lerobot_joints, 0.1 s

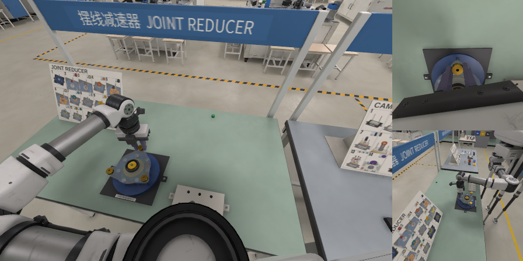R joints -80 93 91 116 87 87 152, 647 168 889, 0 0 -100, -14 -99 0, 24. Torso joints 627. Base. Head -9 49. Camera 247 -12 1416, 65 -10 -75, -15 -99 0
{"j1.pos": -80.4, "j2.pos": 93.5, "j3.pos": 91.5, "j4.pos": 115.9, "j5.pos": 87.3, "j6.pos": 87.2, "j7.pos": 152.4, "grip.pos": 22, "t1.pos": 627.4, "forward.pos": 0.0, "left.pos": 0.0, "turn_left.pos": 0.0, "pan.pos": -8.5, "tilt.pos": 48.7}

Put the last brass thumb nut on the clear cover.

{"j1.pos": -80.4, "j2.pos": 93.4, "j3.pos": 91.6, "j4.pos": 115.9, "j5.pos": 87.5, "j6.pos": 87.2, "j7.pos": 155.3, "grip.pos": 32, "t1.pos": 627.2, "forward.pos": -0.1, "left.pos": 0.0, "turn_left.pos": 0.0, "pan.pos": -8.6, "tilt.pos": 48.7}
